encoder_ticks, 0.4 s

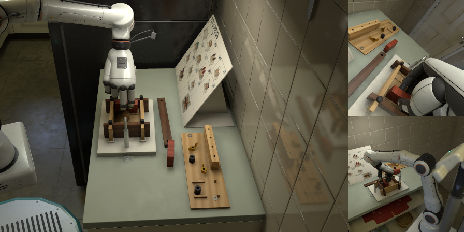R joints -5 11 97 -58 105 84, 545 -46 103, 0 15 -99, -32 -94 -14, 17, tips 22 48 176, 34 86 178, 9 85 178, -14 61 80, -31 59 72. Torso joints 404. Base. Camera 204 -1141 950, 34 70 -62, 91 -41 3
1990,2177,3151,1386,3246,3008,17,22,48,176,34,86,178,9,85,178,-14,61,80,-31,59,72,404,0,0,2048

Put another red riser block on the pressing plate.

1964,2187,3154,1336,3259,3036,2,23,65,171,33,77,175,8,77,174,-15,61,80,-30,59,73,404,0,0,2048
